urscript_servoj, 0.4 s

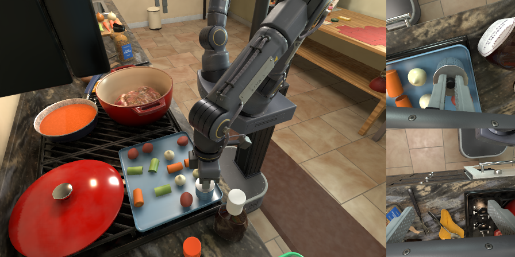R joints -4 -18 -6 98 -22 98 -6, 265 -346 301, 0 0 -100, 0 100 0, 110. L joints 28 19 -1 97 -21 55 -38, 410 443 61, 1 0 -100, 34 94 0, 12. Torso joints 589. Base. Camera 575 742 575, -29 -67 -68, -92 40 0
servoj([-0.0620, -0.3187, -0.1048, 1.7132, -0.3859, 1.7188, -0.1000]) # right
rq_move(0) # right
servoj([0.4832, 0.3376, -0.0177, 1.6874, -0.3666, 0.9655, -0.6613]) # left
rq_move(227) # left
set_torso([0.589])
set_base([0.000, 0.000, 0.0000])

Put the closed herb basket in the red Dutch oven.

servoj([-0.0615, -0.3213, -0.1067, 1.7084, -0.3863, 1.7237, -0.1049]) # right
servoj([0.4722, 0.3080, -0.0145, 1.6753, -0.3600, 1.0144, -0.6644]) # left
rq_move(255) # left
set_torso([0.588])
set_base([0.000, 0.000, -0.0003])
